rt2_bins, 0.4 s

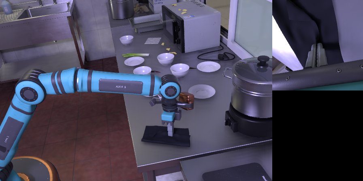R 802 520 15, 3 -12 -99, -28 95 -12, 2. Camera 1291 -221 800, -56 64 -52, 79 60 -13

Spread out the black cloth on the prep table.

0 125 132 148 98 119 136 255
